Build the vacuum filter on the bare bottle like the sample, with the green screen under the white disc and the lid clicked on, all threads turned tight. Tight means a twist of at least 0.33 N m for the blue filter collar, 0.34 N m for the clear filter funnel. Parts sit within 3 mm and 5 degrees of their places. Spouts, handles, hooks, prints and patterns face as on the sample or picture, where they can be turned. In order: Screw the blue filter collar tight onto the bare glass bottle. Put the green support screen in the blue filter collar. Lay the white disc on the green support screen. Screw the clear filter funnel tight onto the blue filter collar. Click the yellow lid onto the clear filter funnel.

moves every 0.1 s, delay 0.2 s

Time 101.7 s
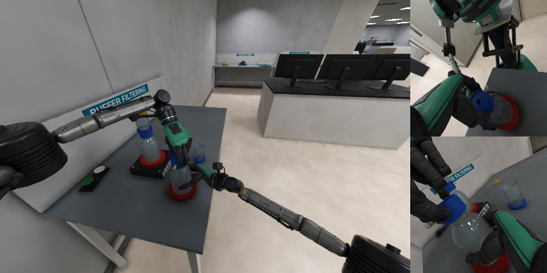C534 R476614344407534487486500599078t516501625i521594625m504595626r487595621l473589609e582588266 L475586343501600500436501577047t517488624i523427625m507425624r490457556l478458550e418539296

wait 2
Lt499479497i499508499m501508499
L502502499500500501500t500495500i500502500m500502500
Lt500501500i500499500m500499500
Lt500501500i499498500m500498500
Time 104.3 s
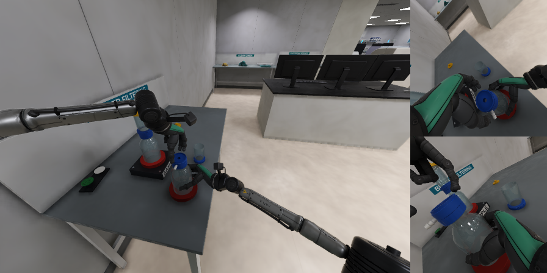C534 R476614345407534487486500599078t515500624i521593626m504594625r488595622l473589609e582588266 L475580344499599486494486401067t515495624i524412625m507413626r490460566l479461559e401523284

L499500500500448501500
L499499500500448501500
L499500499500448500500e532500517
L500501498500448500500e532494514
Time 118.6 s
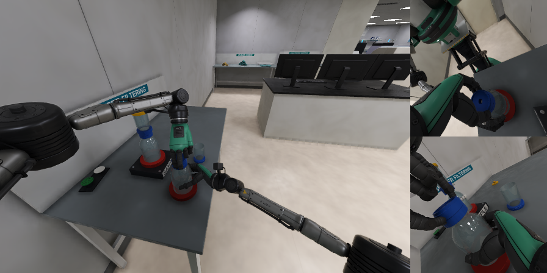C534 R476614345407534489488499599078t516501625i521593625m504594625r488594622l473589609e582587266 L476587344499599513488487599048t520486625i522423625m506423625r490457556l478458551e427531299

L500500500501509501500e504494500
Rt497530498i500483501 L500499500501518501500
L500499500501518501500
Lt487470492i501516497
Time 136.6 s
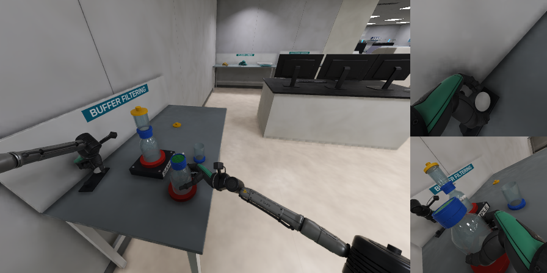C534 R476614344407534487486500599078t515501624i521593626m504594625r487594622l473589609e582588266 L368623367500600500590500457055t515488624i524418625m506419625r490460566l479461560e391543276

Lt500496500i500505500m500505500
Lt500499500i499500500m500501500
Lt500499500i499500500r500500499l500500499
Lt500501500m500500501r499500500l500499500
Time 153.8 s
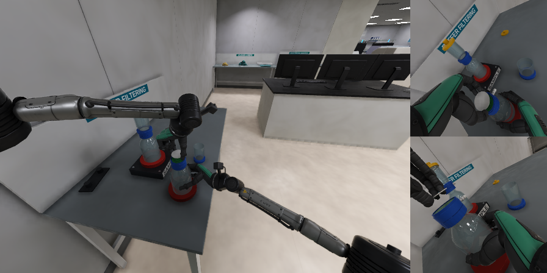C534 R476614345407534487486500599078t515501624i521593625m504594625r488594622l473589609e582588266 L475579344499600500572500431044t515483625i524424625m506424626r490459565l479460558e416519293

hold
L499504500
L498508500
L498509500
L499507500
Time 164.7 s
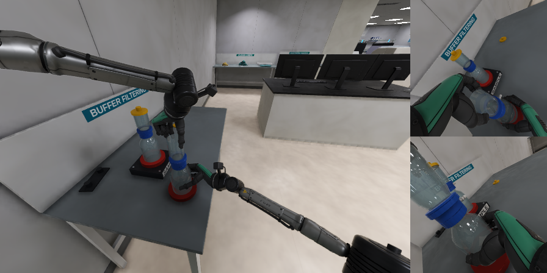C534 R476614345407534487486500599078t515501624i521593625m504594625r487594622l473589609e582588266 L475566345499600500553500415050t514489624i524425625m506424625r490457556l478458551e417497282

L503503499499554500500
L503503499499553499500
L503503499499551499500e472526489
L503503499500548499500
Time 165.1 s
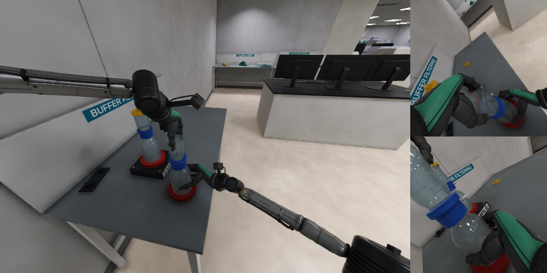C533 R476614345407534487486500599078t515501624i521593625m504594626r487594622l473589609e582588266 L476566345499600500477500403050t513489624i524425625m506424625r490457556l478458551e399507275

L504503499500547499500e488530503
L503504499499547500500t505469494i498514497m501514496e494539512
L502504499499548500500e502535517
L501504499499550500500
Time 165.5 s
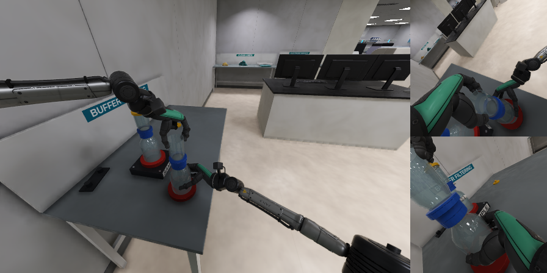C534 R476614345407534487486500599078t515501624i521593625m504594626r487594622l473589609e582588266 L477566344499600501420500440050t513490624i523426625m506425625r490457556l478458551e394519276

L502504498499553499500
L503504498498554499500
L503504498499554500500e537506530
L502503498499554500500e543503530
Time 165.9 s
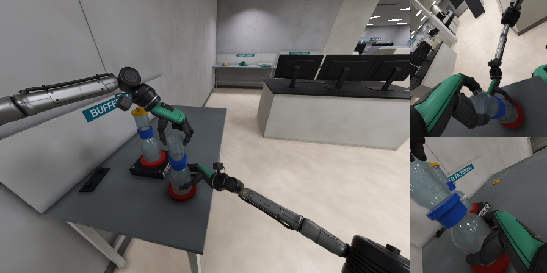C533 R476614345407534487486500599078t515501624i521593625m504594626r487594622l473589609e582588266 L476566344500600501400500510050t515491624i523426625m507426625r490457556l478458551e401527285

L502503498499554500500
L501503499499554500500e550499524
L502502499499544500500t499468494i499512498m499511497
L502502499499524501500
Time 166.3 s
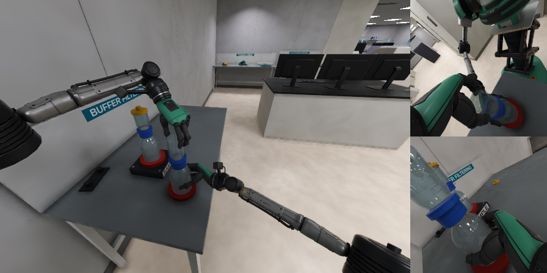C534 R476614344407534487486500599078t515501624i521593625m504594626r487594622l473589609e582588266 L476566343501600500437500577050t517491624i523426625m507426625r490457556l478458551e419527296

hold
hold
Lt499474496i499511498m500510498
L502503499500499500500t499490499i500504499m500504499
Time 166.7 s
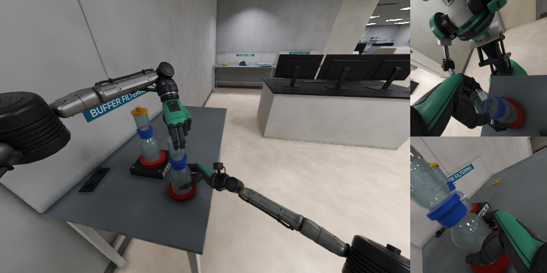C534 R476614345407534487486500599078t515501624i521593625m504594626r487594622l473589609e582588266 L476567343500600500454500589050t517491624i523426625m506426625r490457556l478458551e425527298

Lt500501500i500499500m500499500
Lt500501500i500498500
L502502500t500501500i500497500m500498500
Li500497500m500497500
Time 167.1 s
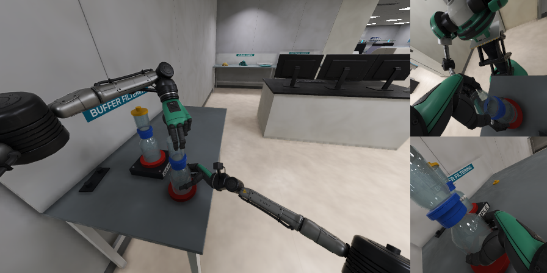C534 R476614345407534487486500599078t515501624i521593625m504594626r487594622l473589609e582588266 L476567343500600500453500588054t517494624i524425625m506425625r490457556l478458551e425527298

Lt500503500i500494500m500493500r500500501l500500501
L501499500500497500500t499505500i500490500m500489500r500501502l500501504
R501500500500498500500t499530498m500491499r501495500 L501499500503480502500t498504500r500502506l501503504
R501500501500496500500 L500499501506461505500t499499500m500494500r500501504l501501504e464491484
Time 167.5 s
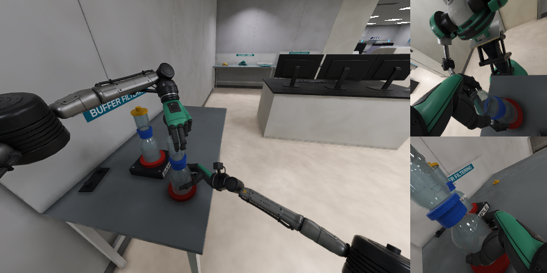C534 R476614345407534487486500599078t515501624i521593625m504594626r487594622l473589609e582588266 L476567343500600500452500587064t517497624i524418625m506418625r490458557l478459552e424527298

R500499500500496500500 L499498501507451507500t499496500
R500499500500497500500 L500497502506448507500r500500502l500500502
L501498502503446504500e466491479
L501499501502445501500r500500502l500500502
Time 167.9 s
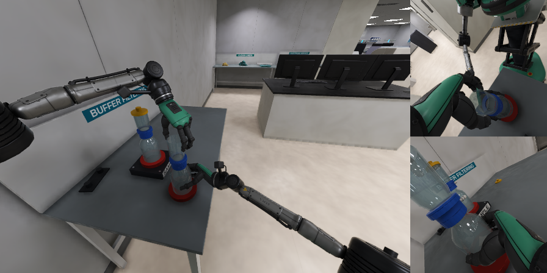C534 R476615345408534483481500598078t515501624i521593625m504594625r488594621l473589609e580589265 L476567344488599505409487540067t515495624i524413625m506412625r490459562l478460556e410524291

R500499499500499500500 L500500501501445499500r500500502e474489477
L499499501501445499500r500500502l501500502
L499499501501445499500r500500502
L500499500501445500500e494482487
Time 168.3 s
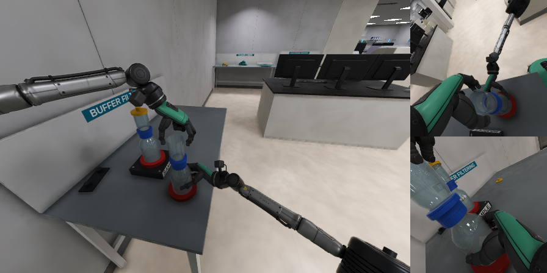C534 R476614344408534482480500598078t515501624i521593625m504594625r488594621l473589609e580589265 L476567344487599495409486462067t515495624i524413625m506412625r490459564l478460558e400519281

L500499500500445500500r500501501
L500499500500446500500e509477497
R500500500 L499499500501445500500
L499499500501445500500
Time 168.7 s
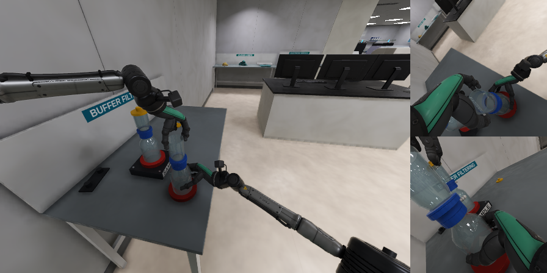C534 R476614344408534481480500598078t515501624i521593625m504594625r488594621l473589609e579589265 L476567344495599487464486408067t515495624i524413625m506412625r490460566l479460559e400511278

L500499500501445500500e530479511
L499499500500445501500
L499499500500445501500e538485514
L499500499500445500500
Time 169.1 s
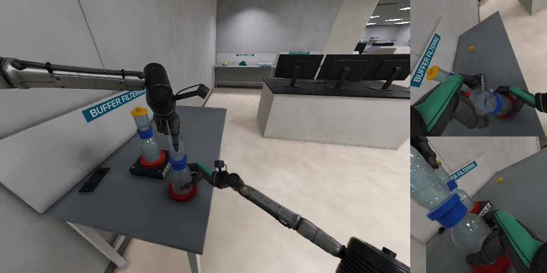C534 R476614345408534481480500598078t515501624i521593625m504594625r488594621l473589609e579589265 L476567344506599488542487410067t515495624i524413625m506412625r490460566l479460559e411503282

L500499499500445500500e538495514
L500499499499445500500
L501500498499445500500e533503513
L501500498500445500500
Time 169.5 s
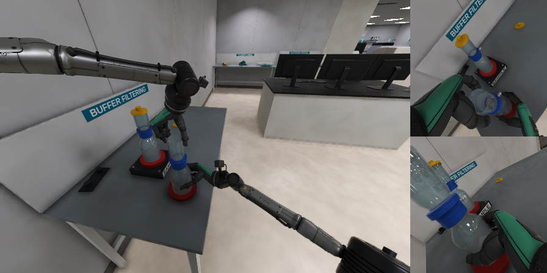C534 R476614344408534481480500598078t515501624i521593625m504594625r488594621l473589609e579589265 L475566344513599496594486468067t515495624i524413625m506412625r490460566l479460559e426500288

L500500498500447500500
L500500499500452500500e518510509
L500500499500470500500
L500500499500489500500
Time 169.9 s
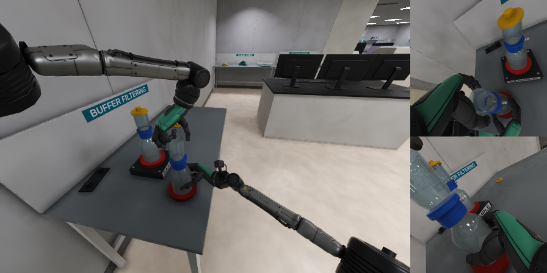C534 R476614344408534481480500598078t515501624i521593625m504594625r488594621l473589609e579589265 L476566344512599506589486543067t515495624i524413625m506412625r490460566l479460559e436504292

hold
L500499500
hold
hold
hold
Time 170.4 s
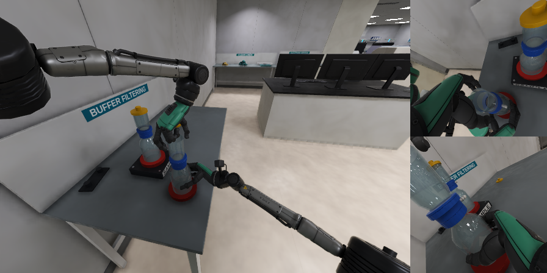C534 R476614344408534481480500598078t515501624i521593625m504594625r488594621l473589609e580589265 L476566344512599507585486551067t515495624i524413625m506412625r490460566l479460559e437504292

hold
hold
R499500499
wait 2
Lt500493500i500507500m500505500
L500499501500501500500
Rt501530499i500483501r500495501 Lm500505500
R499500500 Lt500495500i500500501m500505500
Lt500495500m501500500
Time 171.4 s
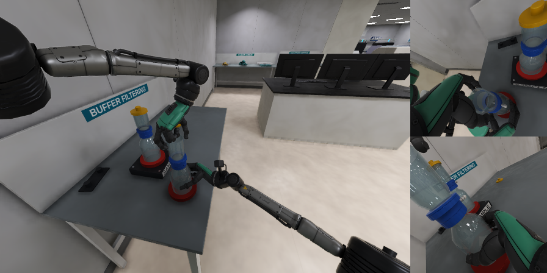C534 R476614344408534481480500598078t515501624i521593625m504594625r488594621l473589609e580589265 L476566344512599506585487551057t515489624i524417625m506416625r490460566l479460559e437504293

Lm500499500
Lt500496500i500499500
L500500500500501500500i500502500m500504500
L500501500500503500500t501486498i499508499m500509499r500500498l500500498
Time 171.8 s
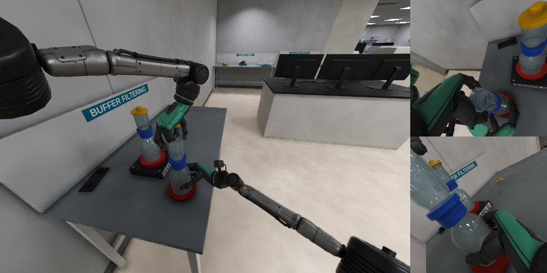C534 R476614344408534481480500598078t515500625i521593626m504593625r487593622l473589609e579589266 L476566344512599506585487551054t515484624i524415626m506415625r490460566l479460559e437504293

L500501501500507500500t502476495i499514499m500514498r500500497
L500501501500525500500t502473494i499515499m500515497r500500497l501500497
L500501502500543500500t502473493i499516498m500516496r500500497e486491493
L500501502500552500500t502473493m500516497r500500497l501499498
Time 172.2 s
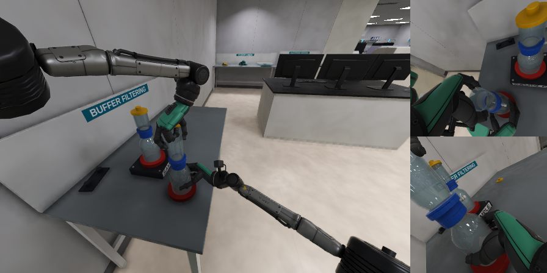C534 R475614344408534481480500598078t515500625i521592626m504593625r487593622l473589609e579589266 L476566344512599505590487543051t515482624i523416625m506416625r490460564l478460557e435503292

L500501502500553500500m500515497r500500497l500500498
L500502502499553500500t503472493r500500497l500500498e472495488
R500500501 L500502503499553500500
L501502502500553500500i499514499r500499497l500499498
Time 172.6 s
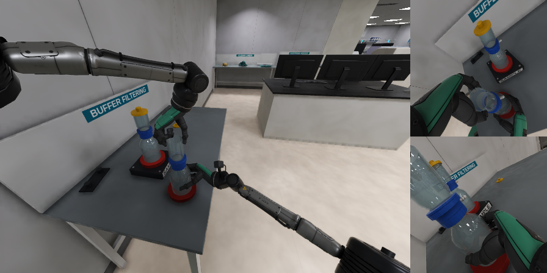C533 R476614345408534481480500598078t516500625i521592626m504593625r487593622l473589609e579589266 L476567344513599496594487470050t514483624i523418625m505418625r490460560l479460554e425500288

Rt498531498i500484500r501497500 L501502502500553500500e465507486
L501503502499553500500
L502503501499553500500r500499499l500499499
L502503501500553499500e470518489
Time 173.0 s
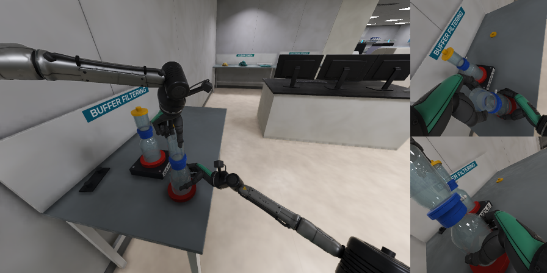C534 R476614345408534482480500598078t516500625i521592626m504593625r488593622l473589609e580589266 L476566344506599488545487412050t514483624i523418625m505418625r490459557l478459552e411503282

L501504502500553499500
L502504501499553499500r500499499l500500499
L502504500499553500500
L502504501499553500500e494518503
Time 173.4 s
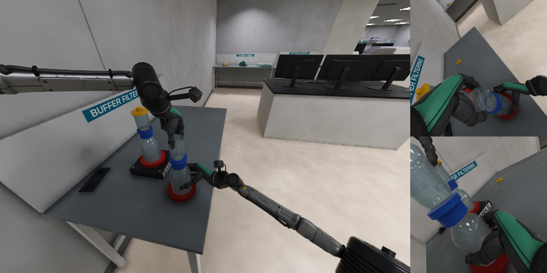C533 R476614345408534482480500598078t516500625i521593625m504593625r488593622l473589609e579589266 L476566344495599488470487406050t514483624i523418625m505418625r490459557l478458551e400512279

L502504501499553499500e501516508
L503504501499553499500e507517513
L503504500499553499500e513516517
L502504500498554499500e520514521
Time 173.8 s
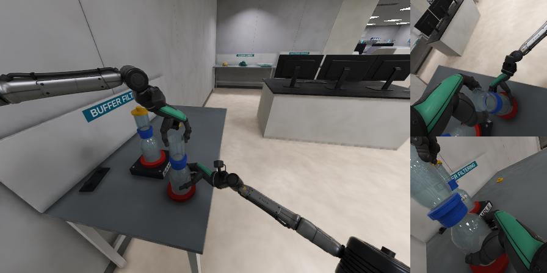C533 R475614345408534482480500598078t516500625i521593625m504593625r488593622l473589609e579589266 L476566344487599495412486454050t516484624i523419626m505419625r490458556l478458551e400518282

Rt497530498 L502504500498554500500m501511498r499499500e526510521
L502504500498554500500e532508523
L502503499498554500500e534507521
L502503499498553500500t499470492
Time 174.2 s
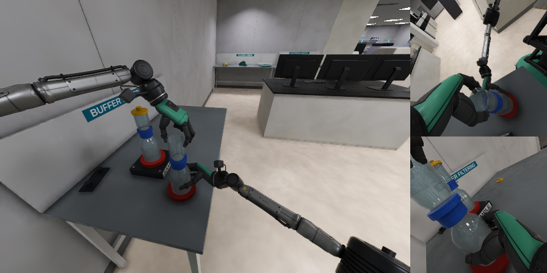C534 R476614345408534482480500598078t516500625i521593625m504593625r488593622l473589609e579589266 L475566344487599506406486530050t517484624i524419625m506419625r490457556l478458551e410522290

L502503499498553501500
L502503499499554501500e536501514
L502502499499551501500
L502502499499532501500t494470492
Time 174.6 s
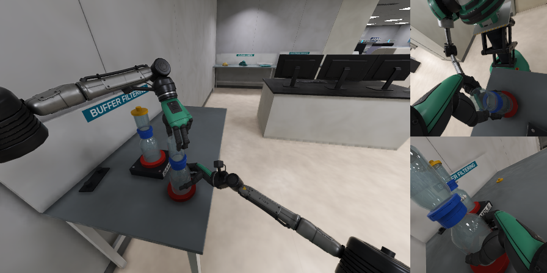C534 R475614345408534482481500598078t515501625i521593625m504594625r488594622l473589609e579589266 L475567344495599513454486588050t519484624i523418625m506419625r489457556l478458551e424524297

L502502498498513501500t490471492
Lt485471493
Lt484471492i502514498
Lt483471492
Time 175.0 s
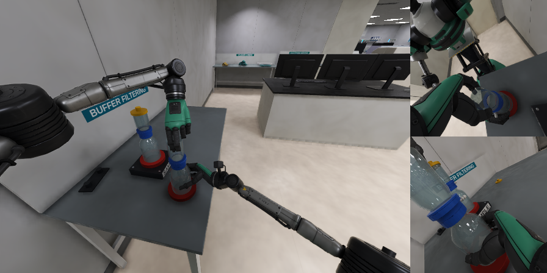C534 R476614345407534484482499598077t516501625i521593625m504594625r488594622l473589609e580589265 L476567344500599513489487599049t526484624i522418625m505421625r489457556l478458551e428524298

Lt482470492
L500501498500504501500e502497500
L500501498500512501500t481470492e506492500
L500501497499520501500e510486499
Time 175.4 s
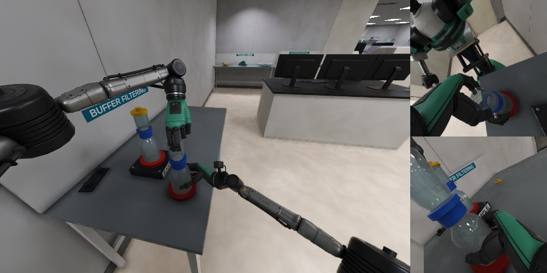C534 R476614345407534484483499598077t516501625i521593625m504594625r488594622l473589609e580589265 L476567344500599514489486598049t525484624i522418625m505421625r489457556l478458551e428523298

L502501497499516501500i500512499m503511497
Rt496529498m501491500
L502502499
hold
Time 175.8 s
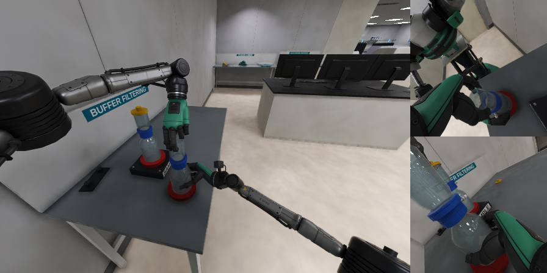C534 R476614345407534484482499598077t516501625i521593625m504594625r488594622l473589609e580589266 L475566344501599514505486599048t523482624i524419625m504419625r489457556l478458551e430520298

Lt492480496i500509500m501510498
Lt495493499i500503500m501504499
L503503499499502501500t500501500i500499500m500499500
Lt498501500i500499500
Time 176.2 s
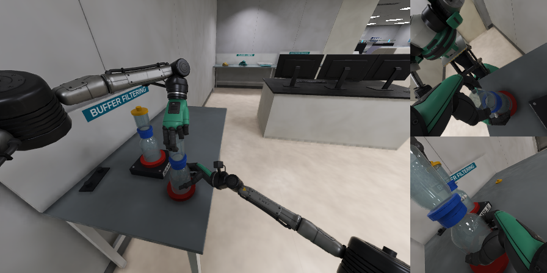C534 R475614345407534484482499598077t516501625i521593625m505594625r488594622l473589609e580589266 L475566344501599514506486599048t524482624i524418625m504419625r489457556l478458551e431520298

Lt497501500i500499500m500498500
Lt497501500i500499500m500497500
L502497499t496506500i499495500m500494500r500501501l500501501
L502485499t493513500i499490500m501491500r500500503e504491499
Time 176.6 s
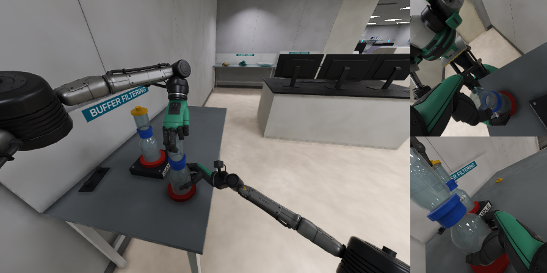C534 R475614344408534482481500598077t515501625i521593625m505594625r488594622l473589609e580589266 L475567344501599514507486599054t525485624i524416625m504417625r489457556l478458551e431520298

L501472500500501500500t491513500i499493500m502495500r500501504l500501504e509476494
R501499500500498500500 L500465500t494506500i500499500m502499500r500502507l501501503e514465490
R501500500500495500500 L500465499t497500500i500503500l501501506e517464488
R500499501501494500500e489504499 L500470500i500503500r500501504e517469488
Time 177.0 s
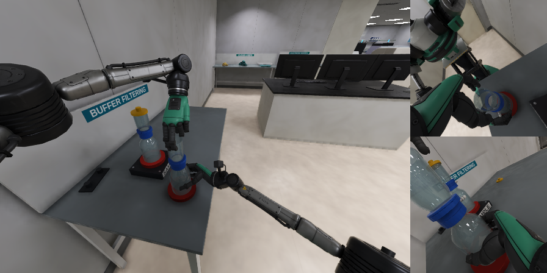C534 R476614344408534481480500598077t515501625i521593625m505594625r488594622l473589609e579589266 L476559344501599513508486599074t517498624i523407625m506409625r490458559l477460553e434511296

R500499500501494500500e486506497 L500479500m500501500l501500504e515477490
R499499500501494500500e484510495 L500490500r500500502e509488495
R500499500500496500500e483512494
hold
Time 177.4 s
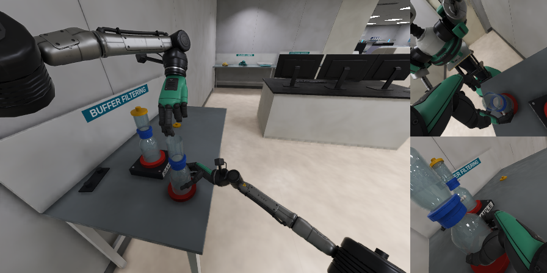C534 R476614345410535474472500596077t515501625i521593625m504594625r488594622l473589609e574592265 L476549344501599513508486599071t515496624i523410625m506410625r490460565l478461559e440501292

hold
hold
R500500499t499529498
hold
Rt499515500i500491501m500495500r500498500l500501500
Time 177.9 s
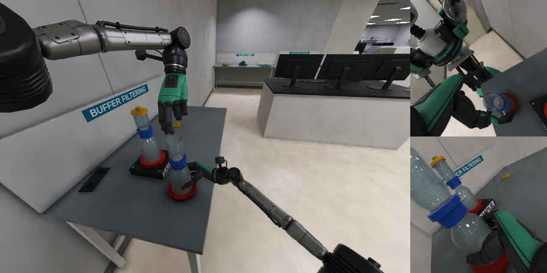C534 R476614345411534472470501595077t514501625i521593625m504594625r488594622l473589609e571593264 L476548344501599513508487599071t515496624i523410625m506411625r490460566l479460559e440501292

Rt499500500i499500500m500499500r499500500l500501500
R500500499501501501500t500499500i500501500m500501500r500501500
Rt500499500i500501500m500502500r500502500l500501500
R500499499500500500500t500499500i500502500m500502500r501503500l500503499
